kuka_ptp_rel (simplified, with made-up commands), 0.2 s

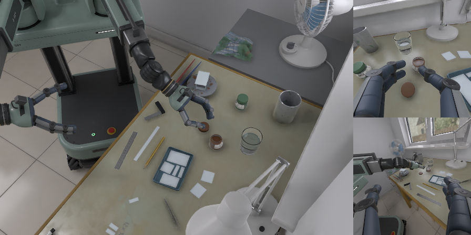R joints 6 91 179 74 -104 9, 612 -3 254, -13 95 -27, 98 8 -19, 126, tips 0 -75 146, 12 74 147, -12 74 147. L joints 12 79 43 -52 -37 143, 638 417 88, 59 61 -52, 63 -76 -17, 26, tips 0 22 146, 12 -21 147, -12 -21 147. Torso joints 547. Camera 1259 185 1018, -57 12 -81, 22 97 -1

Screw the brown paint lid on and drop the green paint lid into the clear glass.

R: PTP_REL {A1 -0.82, A2 -0.35, A3 -10.4, A4 -0.20, A5 2.60, A6 0.21}
R: GRIP(123.8)
R: SET_thumb({thumb_x 0.0, thumb_y 7.0, thumb_z 0.0})
R: SET_index({index_x 0.0, index_y -7.0, index_z 0.0})
R: SET_middle({middle_x 0.0, middle_y -7.0, middle_z 0.0})
L: PTP_REL {A1 0.29, A2 0.83, A3 2.0, A4 3.59, A5 -1.36, A6 -2.39}
L: GRIP(34.4)
L: SET_thumb({thumb_x 0.0, thumb_y 7.2, thumb_z -0.1})
L: SET_index({index_x 0.0, index_y -7.1, index_z -0.1})
L: SET_middle({middle_x 0.0, middle_y -7.1, middle_z -0.1})
